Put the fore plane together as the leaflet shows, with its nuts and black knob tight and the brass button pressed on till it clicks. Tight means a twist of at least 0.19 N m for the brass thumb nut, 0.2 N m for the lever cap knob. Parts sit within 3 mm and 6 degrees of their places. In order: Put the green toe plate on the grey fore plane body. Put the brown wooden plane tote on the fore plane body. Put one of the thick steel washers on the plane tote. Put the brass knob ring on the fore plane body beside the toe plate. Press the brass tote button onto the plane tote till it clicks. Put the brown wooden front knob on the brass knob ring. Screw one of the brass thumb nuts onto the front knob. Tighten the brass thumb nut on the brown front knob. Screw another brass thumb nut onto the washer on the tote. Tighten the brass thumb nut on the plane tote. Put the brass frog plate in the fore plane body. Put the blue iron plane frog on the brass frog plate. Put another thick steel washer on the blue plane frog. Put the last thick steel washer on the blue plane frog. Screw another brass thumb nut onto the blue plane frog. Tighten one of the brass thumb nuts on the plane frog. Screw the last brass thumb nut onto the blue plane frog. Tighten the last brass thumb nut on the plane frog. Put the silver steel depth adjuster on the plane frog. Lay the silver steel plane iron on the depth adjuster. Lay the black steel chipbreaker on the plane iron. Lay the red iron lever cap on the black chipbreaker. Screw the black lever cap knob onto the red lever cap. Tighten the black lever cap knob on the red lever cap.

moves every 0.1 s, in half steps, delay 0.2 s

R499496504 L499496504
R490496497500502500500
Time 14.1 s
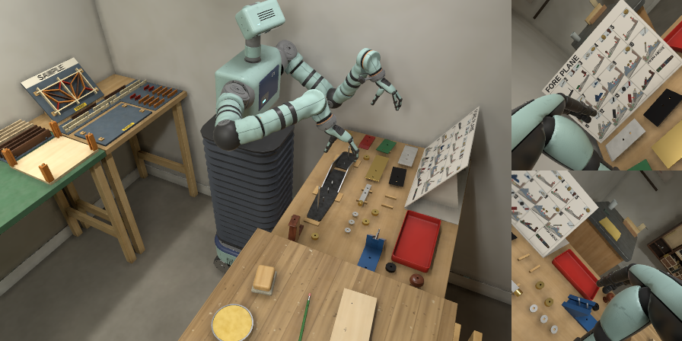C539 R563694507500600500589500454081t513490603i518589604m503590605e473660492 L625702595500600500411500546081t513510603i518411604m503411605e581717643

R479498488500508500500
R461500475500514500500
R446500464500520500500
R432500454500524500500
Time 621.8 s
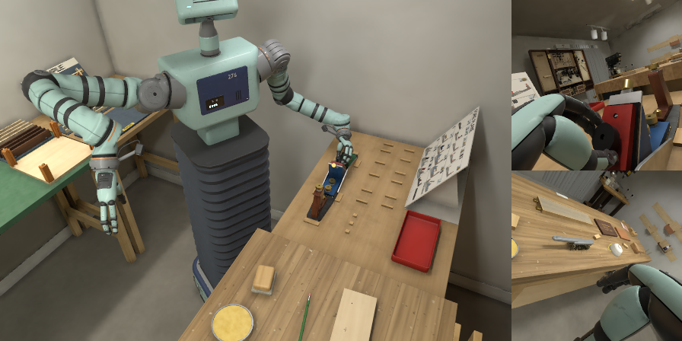C539 R410663414501600500502500400081t513490603i518589604m503590605e353612485 L580750567468571438456547577026t513481604i520440605m506444605e523704631

L498498499528444549500t501502500i500498500m500498500
L498498499533432559500t501503500i500496500m500496500
L498498499535430560500t500499500i500502500m499500500e498446560
L499498498532434557500t500499500m499500500
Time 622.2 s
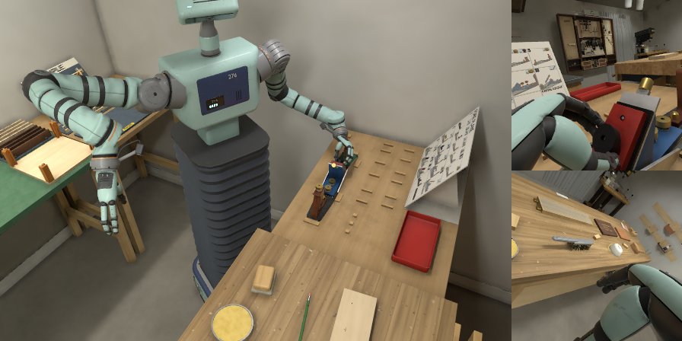C539 R410663414501600500502500400081t513490603i518589604m503590605e353612485 L580750568466571438422515560031t513484604i520438605m507442605e517698639

L499498496527440551500m499500500e500484515
L502498499519454536500i500504500
L502498499510474515500t501492499i499502500m499503500
Lt501490499i499501500
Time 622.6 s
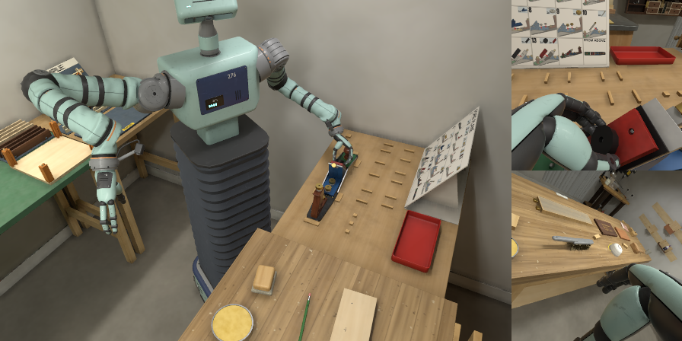C539 R410663414501600500502500400081t513490603i518589604m503590605e353612485 L579750568467571438406473519030t512485605i520442605m506442605e517693644

L501498498500500500500t502489498i499501500m500504499
L503500497494514490500t502488498i500503500m500504499
L503500497487532473500t502488497i500504499m500505498e510492507
L505500497481540464500t501487497i500505499m500506498
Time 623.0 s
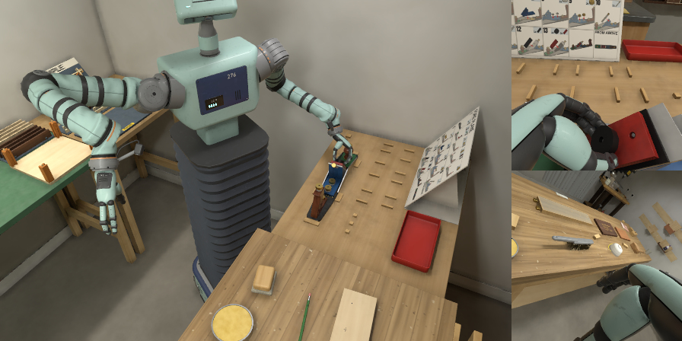C539 R410663414501600500502500400081t513490603i518589604m503590605e353612485 L579750568467571438406478526026t512481604i520442605m505444605e517693644

L505498497479542463500t500486497i499506499e496516486
L503498497479544463500t498485497
L503498497478544460500t497484496i499507498
L501498496478544460500t497483496m500505498
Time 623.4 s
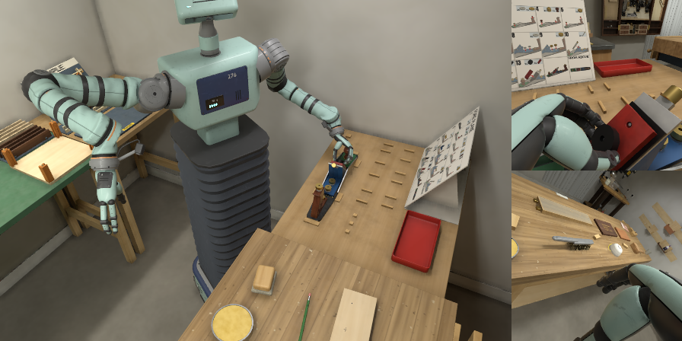C539 R410663414501600500502500400081t513490603i518589604m503590605e353612485 L579750568467571438418510556025t515481604i519442605m505446604e517696642

L501498496479544463500
L501498498479544463500t496482495i500509498m500507498
L501498498477544462500t496481495i500510498
L501496498483532470500t496481494i500511497m500508497
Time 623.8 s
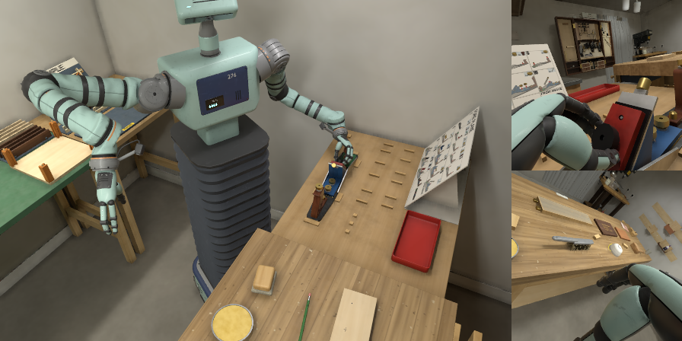C539 R410663414501600500502500400081t513490603i518589604m503590605e353612485 L580750568467571438447541574024t515480604i519441605m505446605e520702634

L501496498494514486500t495480494i499512497
Lt495479493m500508497
L498498499500502500500t495477492
Li499513496m500509496
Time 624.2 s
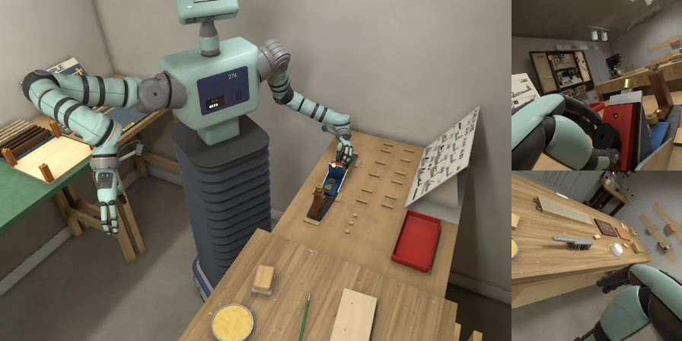C539 R410663414501600500502500400081t513490603i518589604m503590605e353612485 L580750567468571437459549577023t515480604i520441605m504446605e523703632

Lt497477492
Lt497489497i500506498m500504498
L498498499502500501500t500501500i499500500m500500501
L498496499501498502500t500501500i500499500m500499500
L500498500501496502500t500502500i500498500m500498500
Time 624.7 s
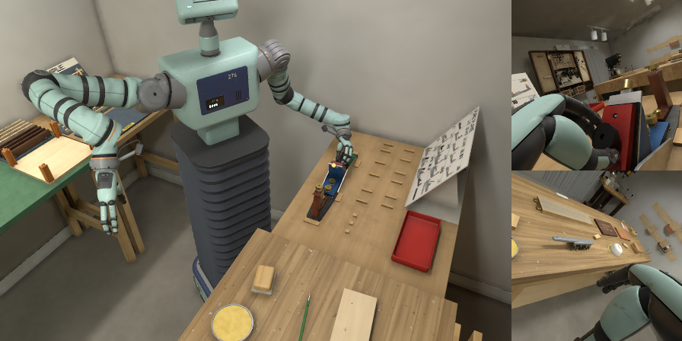C539 R410663414501600500502500400081t513490603i518589604m503590605e353612485 L580750567467571438459548577024t515480604i520441605m504446605e523703632

L500498500510480517500t500502500i500498500m500498500
L498498499523452542500t499503500i500497500m500496500
L498498499532434557500t499505500i500495500m501492500
L498498499533430559500t498501500i501497500m501495500
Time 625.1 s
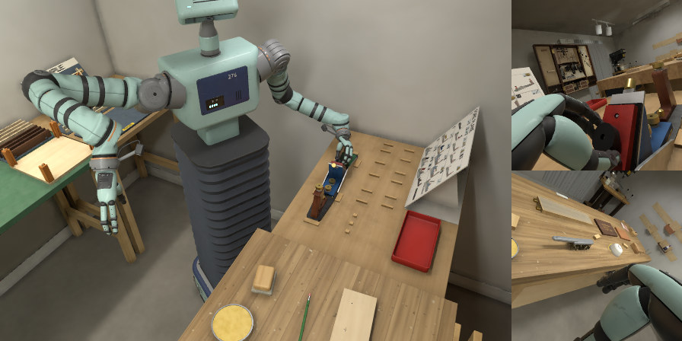C539 R410663414501600500502500400081t513490603i518589604m503590605e353612485 L580750568467571438438532571030t515483605i520438605m504443605e519701635

L500498500532432557500t498494500i500504500m501504500e519440557
L501498496527440551500t498494500i500504500m501504500e514464531
L501496496523448544500t499494500i500504500m500504500e490502499
L503498497516466525500t501499500i500504501m500504501
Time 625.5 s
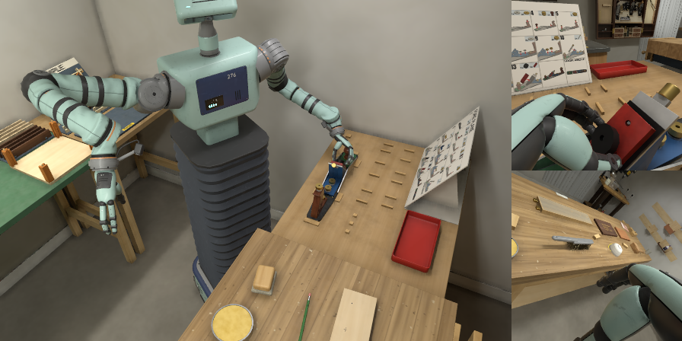C539 R410663414501600500502500400081t513490603i518589604m503590605e353612485 L579750568466571438407485533030t511483605i520439605m505442605e520691646

L503498497506486508500
Li500504500m500505500
L502500499497506495500i500507500m500501500
L501500498488522482500i500507500
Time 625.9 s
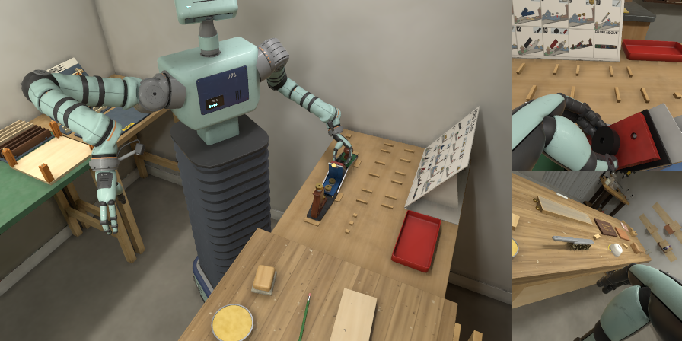C539 R410663414501600500502500400081t513490603i518589604m503590605e353612485 L579750568467571438406472517028t510484605i520442606m505445606e518693645

L501498498482538468500t502496499i500501499m500502499e512488508
L501500498481542464500t502484497i499505498m500507497
L499500498479544463500t502474493i498511496m500512495
L499498498479544463500t501469490i498515495m499513494
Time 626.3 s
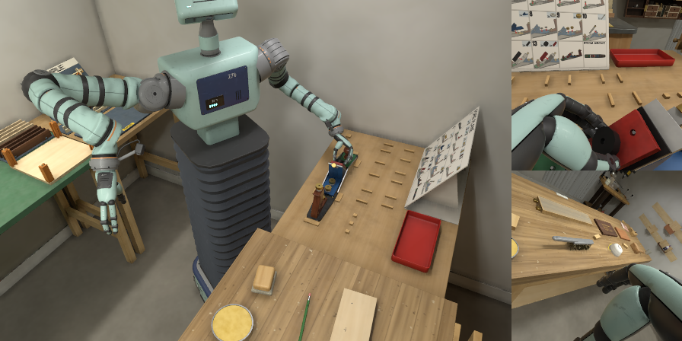C539 R410663414501600500502500400081t513490603i518589604m503590605e353612485 L580750568467571438408490538027t513484605i520444606m505446606e519691646

L499498498478544460500t499471490
L499496496478544460500t496472490
L499496498479544463500t494472490i499517494m501511495
L499496498480544461500
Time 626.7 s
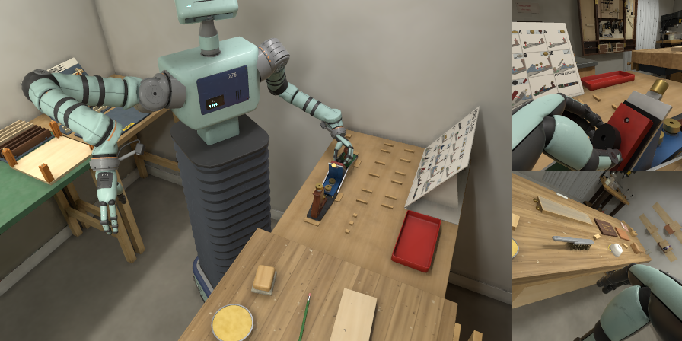C539 R410663414501600500502500400081t513490603i518589604m503590605e353612485 L580750568467571438430527567023t518481605i519442606m504449605e518699638

L499496498481540464500
L496496499490526478500t492472490
hold
Lt490472489m500510495
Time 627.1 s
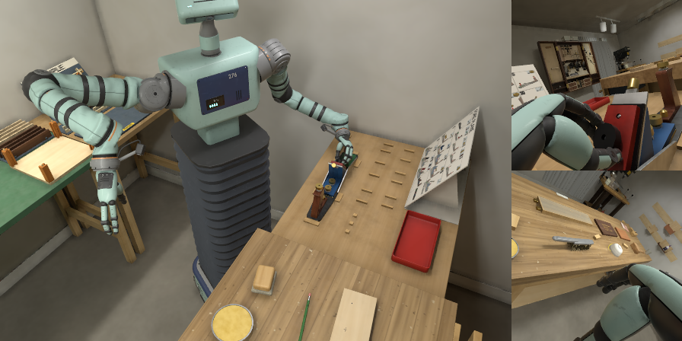C539 R411663414500600500502500400081t513490603i518589604m503590605e353612485 L580750567468571437458549577023t518481605i520442606m505448605e524702632

L496498501
Lt489472489
Lt492480494i499512497m500508497
L496498499500500500500t497494499i500504499m500503499
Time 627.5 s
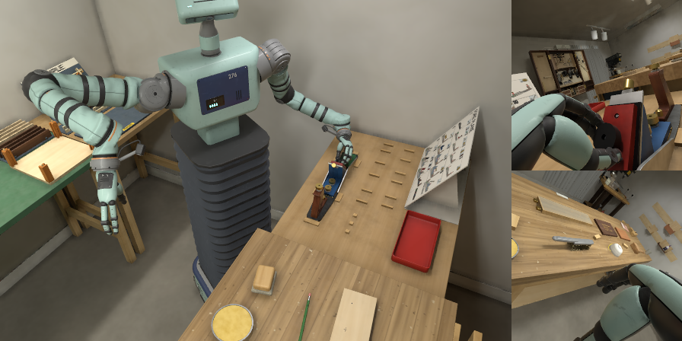C539 R410663414501600500502500400081t513490603i518589604m503590605e353612485 L580750567468571438458549577023t517481604i520442606m506448605e524702632

L496498501501500502500t501501500i500499500m500499500
L496498501501500502500t501501500
L496498499504492507500t500502500i500498500m500498500
L496498499517466530500t500502500i500498500m500498500
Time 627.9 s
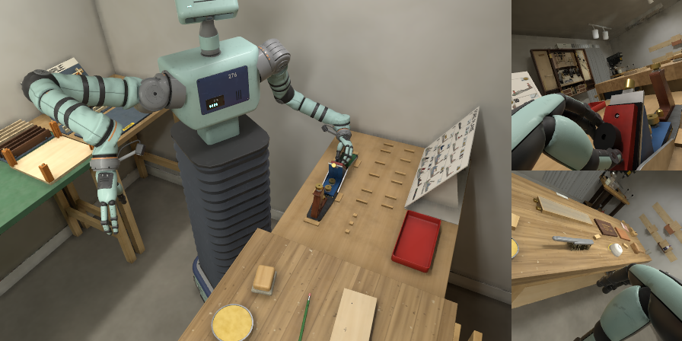C539 R411663414500600500502500400081t513490603i518589604m503590605e353612485 L580750567467571437456547576027t518483605i520440606m505446605e524702632

L496498501529442552500t499505500i500494500m500491500
L496498501535432560500t497505500i500492500m500488500
L500500500535432560500t495495500i500504500m500503500
L501500498529438552500i500505500m500505500e546428559
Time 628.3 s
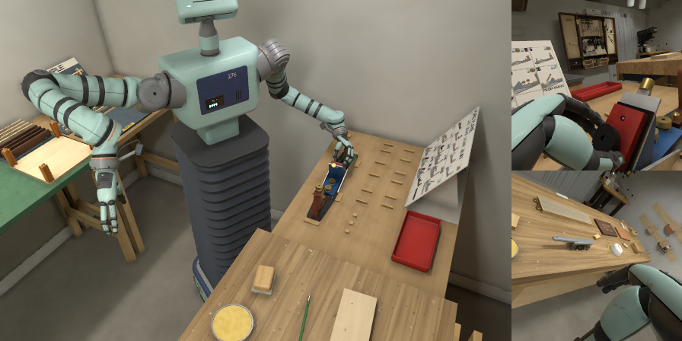C539 R410663414501600500502500400081t513490603i518589604m503590605e353612485 L579750568466571439421514560036t517487605i520437606m505439605e518696641

L499496496523446544500i500501500m500505500e518468526
L501496496519456536500t499498500m500505500e477516492
L503496497511472520500t503491498i499506499m500503499
L501496496504488507500t503490498
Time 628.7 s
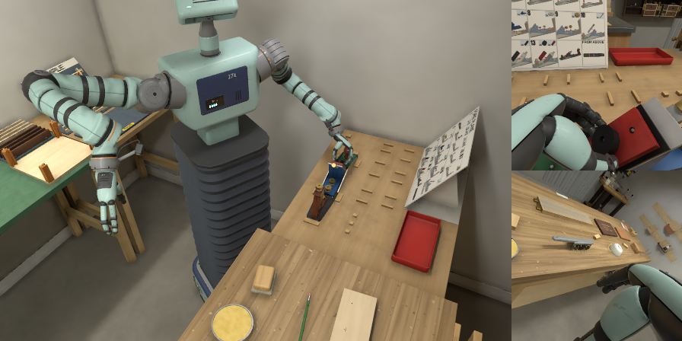C539 R410663415500600500502500400081t513490603i518589604m503590605e353612485 L579750568466571438406475523030t510483605i520438606m505444605e521689647

L501498498502498501500t503489498i499508499m500502499
L503498497498506493500t503489498i500505499m500504498
L503498497489522480500t504489498m500505498e512486510
L503498497482538470500t503487497i499506498m500505498e516486509
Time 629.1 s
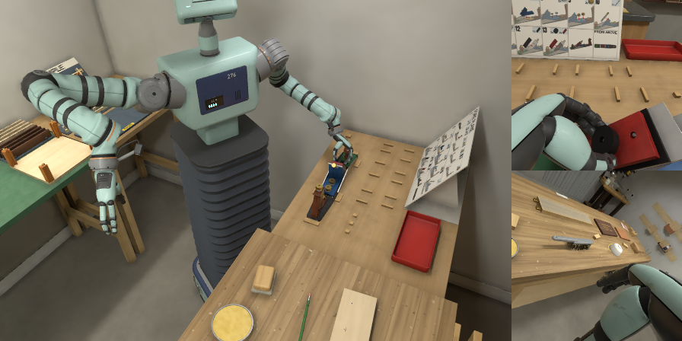C539 R410663414501600500502500400081t513490603i518589604m503590605e353612485 L579750568467571438406474520025t510482604i520443605m505445605e520690647

L503498497479542463500t502486497m500505498
L501496496480542461500t499485496i499507498
L501494496478542460500t495483496i500508498
L502494494478544460500
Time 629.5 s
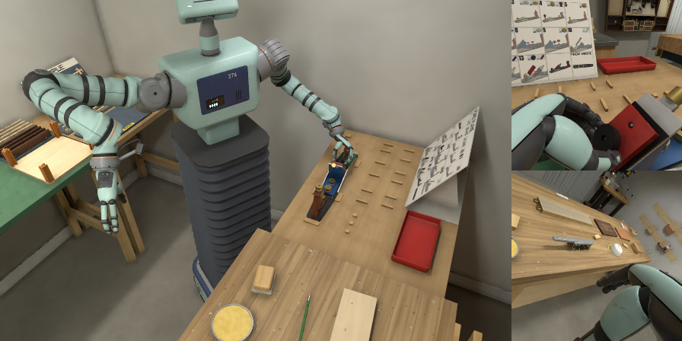C539 R410663415501600500502500400081t513490603i518589604m503590605e353612485 L579751568467571438415506553025t519482604i519441605m505447604e520692645

L500492494478544460500t491482495i500511498m500503499
L497492495477544462500t498484495i500513497m500504499
L495492495477546462500t500483495i500514496
L495492496481540465500t501482495i499515496m500504499
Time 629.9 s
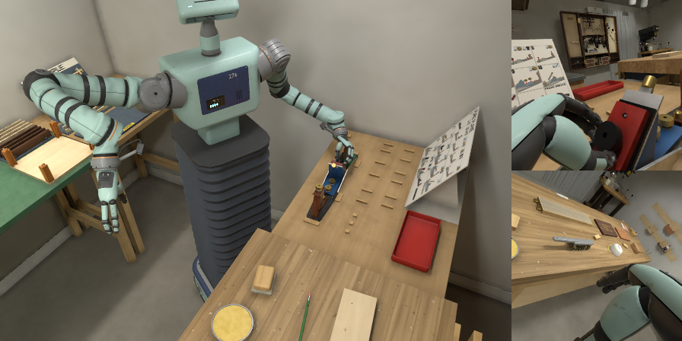C539 R411663415500600500502500400081t513490603i518589604m503590605e353612486 L580751568467571438439534571021t510478604i519441605m505449603e520700636

L492494498491522481500t505484496i498515496m500505498
L492494500498508493500t506484495i498516495m500505498
Lt506482494i499517495m500505498
Lt506481494
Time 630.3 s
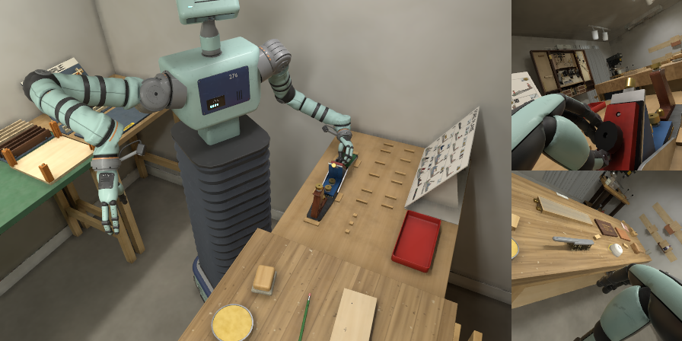C539 R411663414500600500502500400081t513490603i518589604m503590605e353612485 L581751567468571437459549577015t507475603i519443605m505451603e525702633

Lt504487497i499511497m500503499
L492494500501500502500t501497500i499503500m500501500
L490494499503498503500t500501500i499499500m500499500
L492496500503498503500t500501500i500498500m500498500
L492496500506490510500t501502500i500498500m500498500
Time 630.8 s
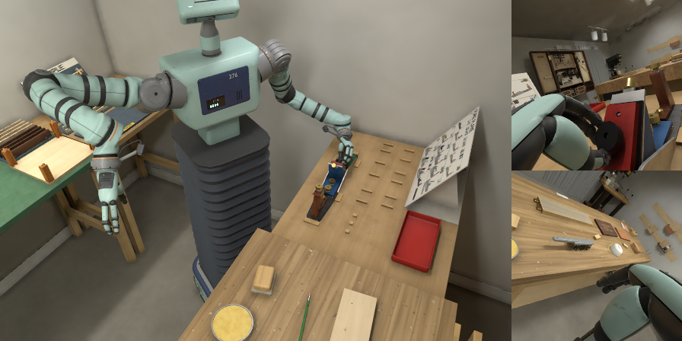C539 R411663414500600500502500400081t513490603i518589604m503590605e353612485 L580750567468571438458548577017t506476603i519442606m505451604e524702633

L494496500518464532500t501502500i500498500m500498500
L496498501529442552500t508493499i500504499m501501500
L496498501533434559500t509481496i499510498m500507498
L496496499529438552500t511471490i499515496m500512495
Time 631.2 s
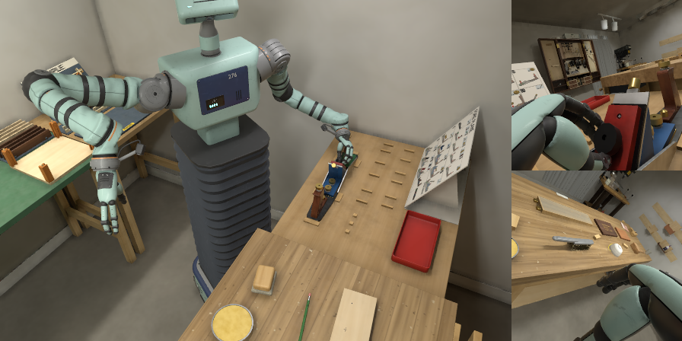C539 R410663414500600500502500400081t513490603i518589604m503590605e353612485 L580750567467571438437532571022t504478603i520440606m504447604e519698638

L497494497515462529500t510471489i498515495m500513494
L498492493504486509500i498515495
L498492493500498500500
L498492493497506495500
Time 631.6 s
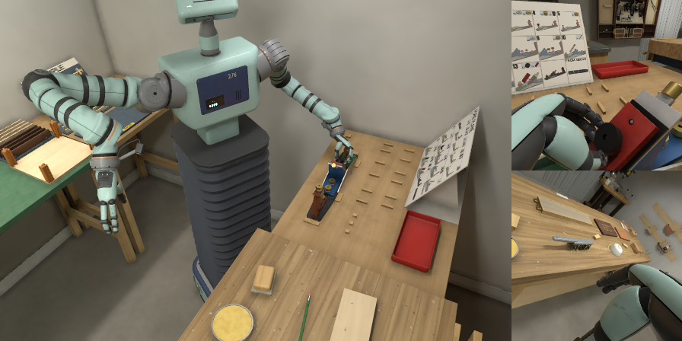C539 R410663415500600500502500400081t513490603i518589604m503590605e353612485 L580751568467571438411499546013t503473602i520444605m506451603e521690646

L498492493492518483500
L498490493485530473500
L498490493482536470500
L495490495482536468500t512479491i499515495m499509496
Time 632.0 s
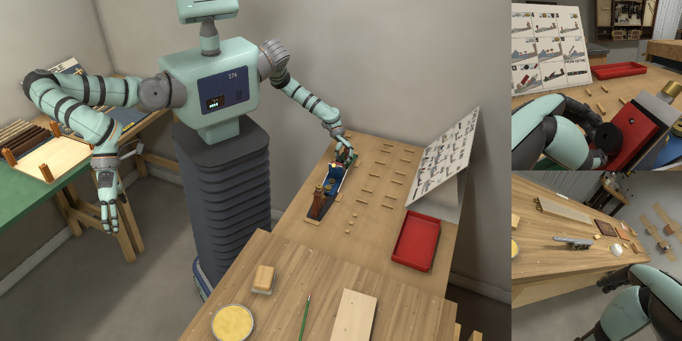C539 R411663415500600500502500400081t513490603i518589604m503590605e353612485 L580751568467571438419512557006t503467601i519444605m506453603e519695643

L493488496482536468500
L491488495484536468500
L489488495484538468500
L488490497485534473500t511479491i498516495m499507497
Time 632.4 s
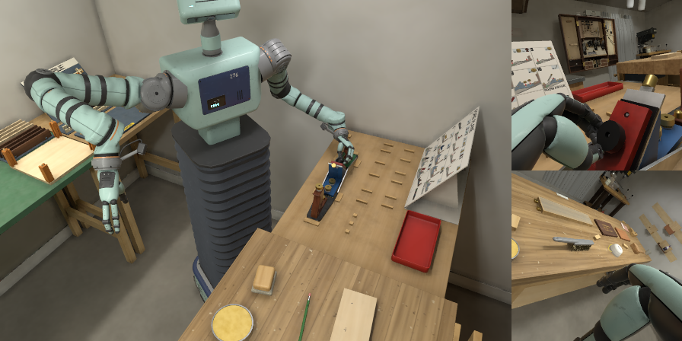C539 R411663414500600500502500400081t513490603i518589604m503590605e353612486 L581751568468571437442537572003t505466601i520445605m506456602e521700636

L488490499492520485500
hold
hold
L485492500501502498500t510479491i499517495m498508497
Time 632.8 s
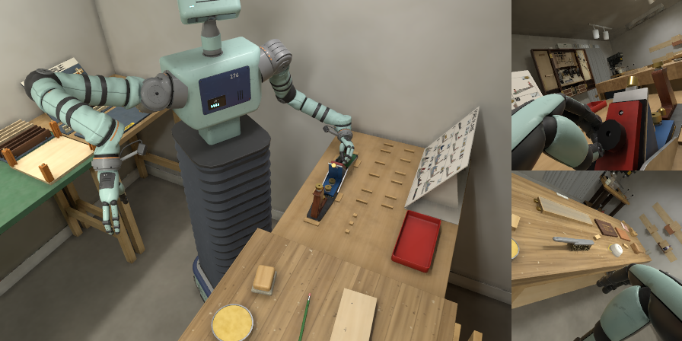C539 R412663414500600500502500400081t513490603i518589604m503590605e353612486 L582751567467571437458549577001t505465601i519445605m506457602e525702633

hold
hold
L485492500500500500500t511480491i499516495m499507496
L485492500501500502500t509492497i500508497m500498499
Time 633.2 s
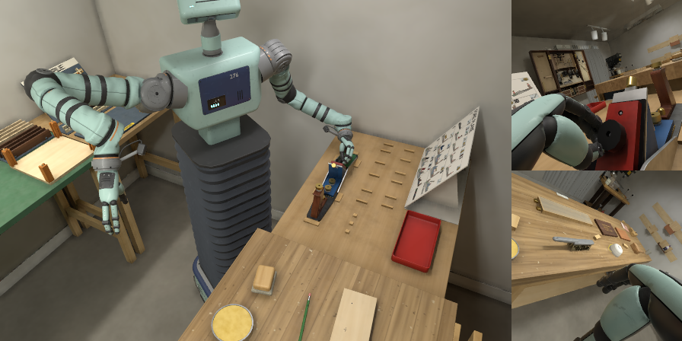C539 R411663414500600500502500400081t513490603i518589604m503590605e353612486 L582751567468571437459549577001t505465602i519445606m505457603e525702633

L484494499503500503500t508511502i501495499m501485501
L484494499501500502500t507522503i501489500m501478502
L485492500t508524503i501488500m501480502
L491494502502500501500t510521501i501490500
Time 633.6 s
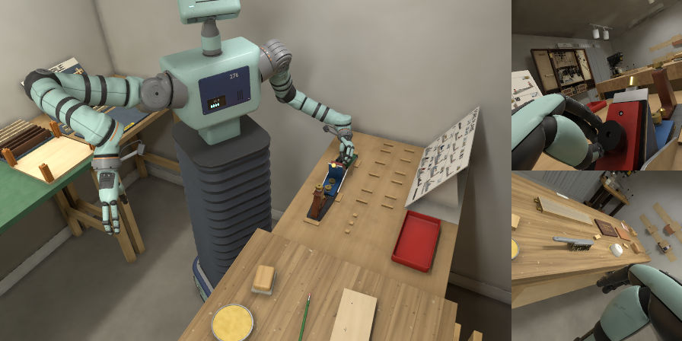C539 R411663414500600500502500400081t513490603i518589604m503590605e353612486 L581751567467571438457548577010t504469602i519443605m505450604e524702633

Lt508513499
Lt502502500i500499500
Lt499497500i500501500
Li500502500
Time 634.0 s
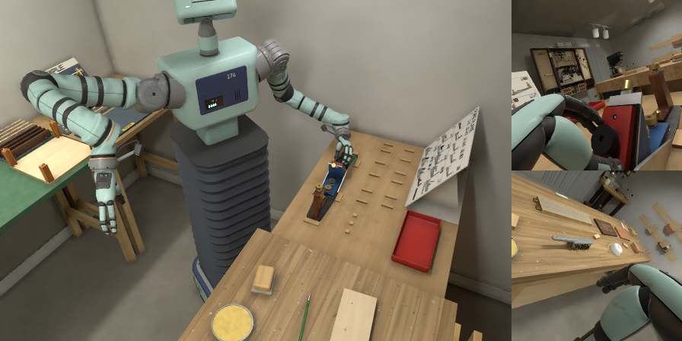C539 R409664414501600500502500400081t513490603i518589604m503590605e352612485 L579750567467571438457547577047t515493604i520432605m506434605e524702633

L502500501i500502500
L502500499t499498500
hold
hold
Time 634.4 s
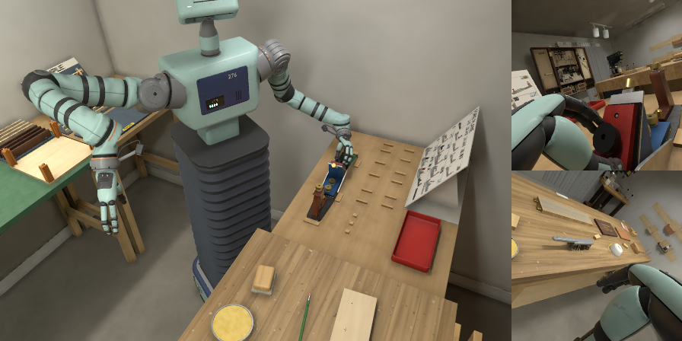C539 R410663414501600500502500400081t513490603i518589604m503590605e353612485 L580750567467571438457547577043t513489604i520433605m506434605e524702633

hold
L498498499i500501500m500501500
L494496500501496502500
L494496500508480515500
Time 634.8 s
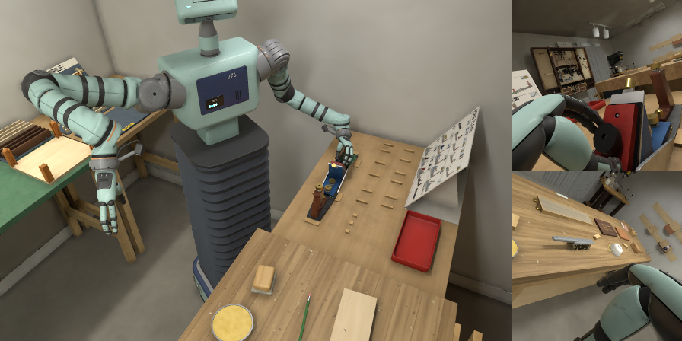C539 R410663414501600500502500400081t513490603i518589604m503590605e353612485 L580750567467571438457547577042t513488604i520434605m506434605e524702633

L496498501517466530500
L498498499521458537500
L500498500521456537500
L500500500521456537500
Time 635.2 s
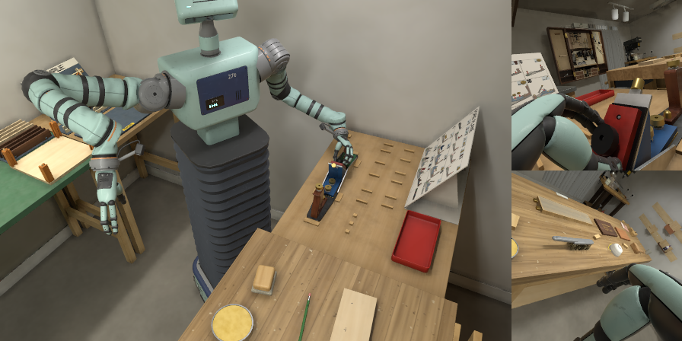C539 R410663414501600500502500400081t513490603i518589604m503590605e353612485 L579750568467571438433528568041t513488604i520435605m506434605e519699638

L502500499521456537500
L502498499521456537500
L500498500519460535500
L500496500508482517500t500494500i500503500m500503500
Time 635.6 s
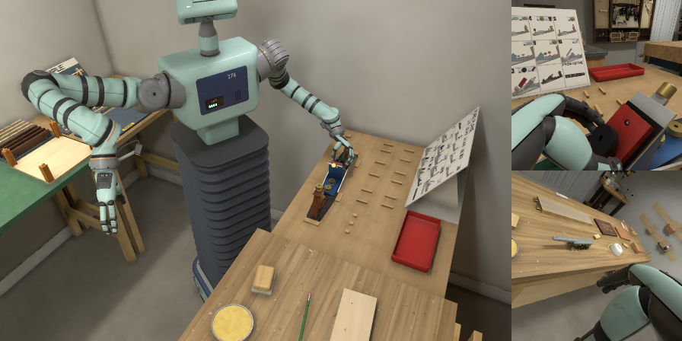C539 R410663414501600500502500400081t513490603i518589604m503590605e353612485 L579750567467572438410496543041t513488604i520435605m506434605e523688648

L502496501498500499500t501487498i499507499m499506498e509490505
L502498501497504495500t501480496i499510498m499510497e502498501
L500498500t500502500i500498500m499500500
Lt500505501m500496501
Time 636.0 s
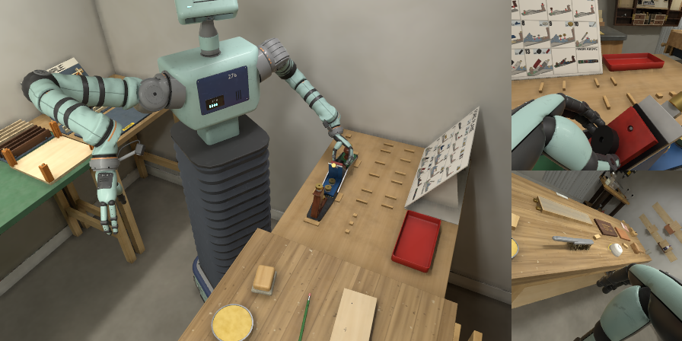C539 R410663414501600500502500400081t513490603i518589604m503590605e353612485 L579750568467571438408490537028t513481604i519441604m505441603e528683651

Lt500507501i501494501
hold
Lt500501500i500499500
L500498500
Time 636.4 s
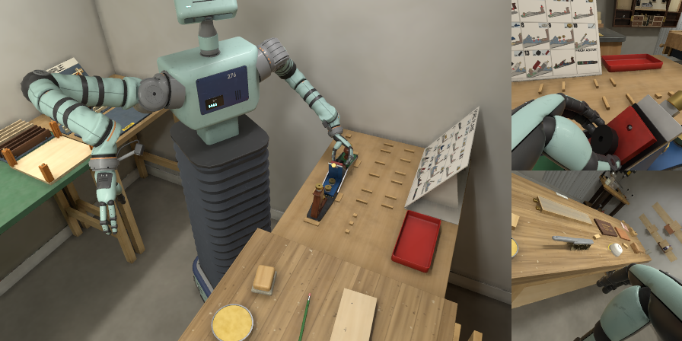C539 R410663414501600500502500400081t513490603i518589604m503590605e353612485 L579750567467571438408490537040t513487605i520434605m505435605e528683650

L498496499i500501500
hold
hold
hold
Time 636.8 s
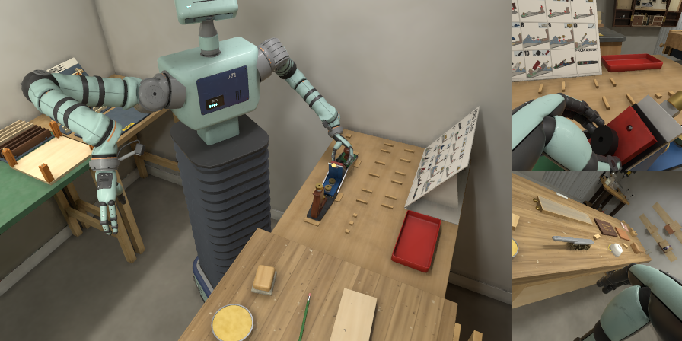C539 R410663414501600500502500400081t513490603i518589604m503590605e353612485 L579750567467571438408490537039t513487604i520435605m505434605e528682651

L501498498m500501500
Lt500497500i500503500m500503500
L499496498t500495500i500505500m500505500
Lt500495500i500505500m501500500
L500498500t500495500i500505500
Lt500501500i500505500
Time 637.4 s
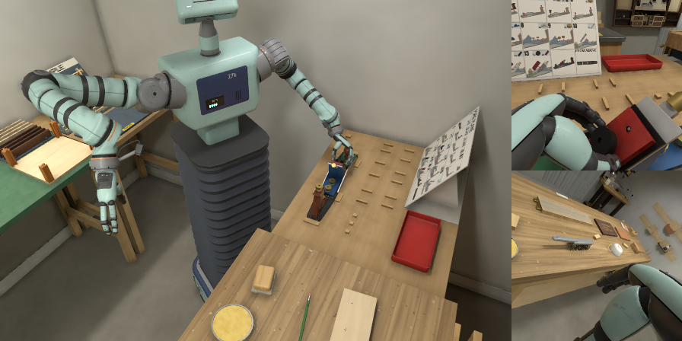C539 R410663414501600500502500400081t513490603i518589604m503590605e353612485 L579750567467571438408490537034t513484605i520439605m505435606e528682651

Lt501490498i499505499m499506499
Lt502480494i498510497m499511497
Lt503471491i498515496m499515496
L500500500499504498500i498515496
L500500500493514488500t503472491m500510497
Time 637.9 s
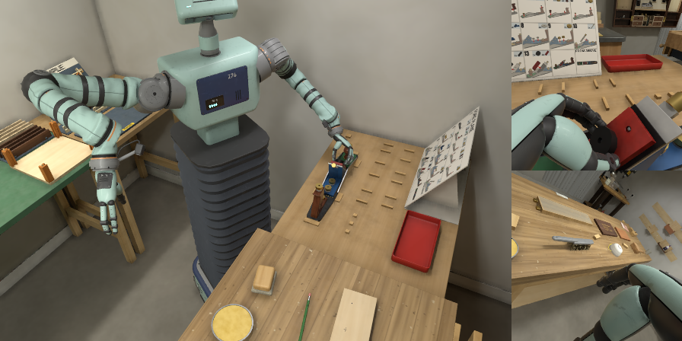C539 R410663414501600500502500400081t513490603i518589604m503590605e353612485 L579750567467571438408490537033t512484604i520440606m506435605e528682651

L501500498490526478500
L501498498485532473500t502472490i498520494m500510497
L501496496485530473500
L499496496490520483500t498473490i500522494
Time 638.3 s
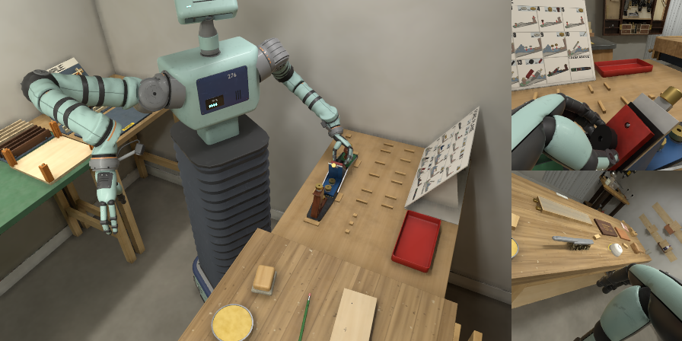C539 R410663414501600500502500400081t513490603i518589604m503590605e353612485 L579750568467571438415506552027t517479604i518437606m505443604e521690646

hold
Lt494473490m500507497
hold
Lt496479494i499517496m500505498
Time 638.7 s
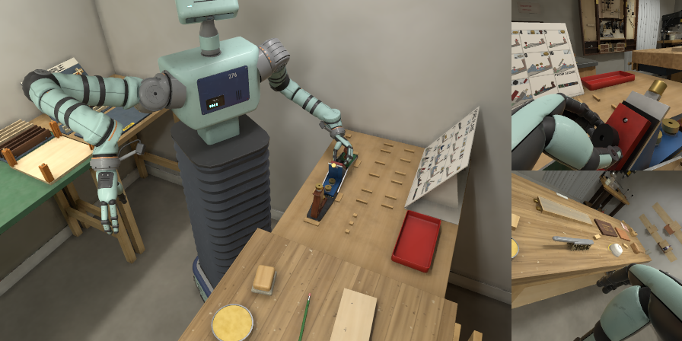C539 R411663414500600500502500400081t513490603i518589604m503590605e353612485 L579750568468571438420514558026t519480604i519437606m505445603e519693644

L497494495500500500500t498493498i500506499m500502499
L497494495499500502500t500501500i500499500m500499500
L497496497501500502500t500501500i500498500
L499496498501498502500t500502500i500497500m501498500
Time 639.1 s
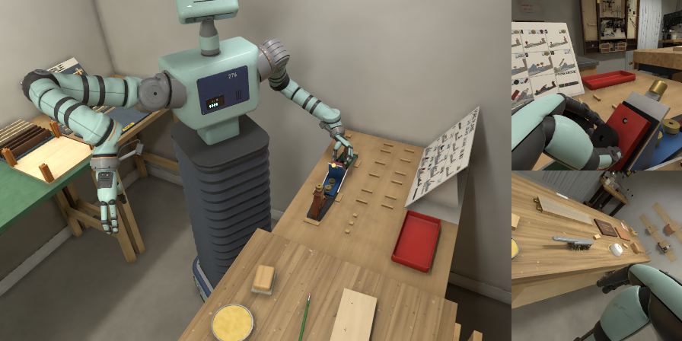C539 R410663414501600500502500400081t513490603i518589604m503590605e353612485 L579750568467571438419513557029t519481604i519437606m504444604e520693644

Lt500502500i500497500m501498500
Lt499506500i500494499m501494500
Lt497508500m501491501
Lt495508500i501499499m501490501
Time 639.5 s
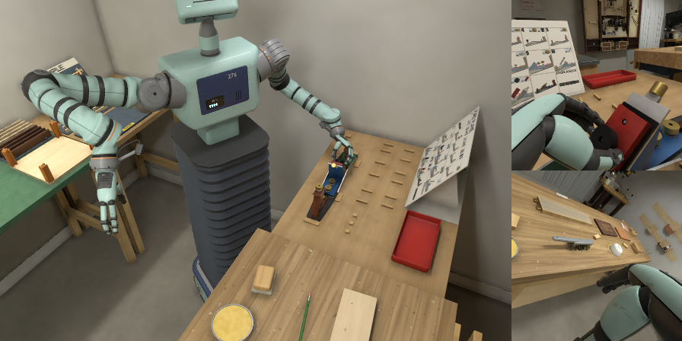C539 R410663414501600500502500400081t513490603i518589604m503590605e353612485 L579750567467571438419512557036t518484604i519432606m505439604e520692644

Lt495504500m500495501
Lt497500500i501502500
L502496501m500501500
L506488508t499498500i500501500m500501500
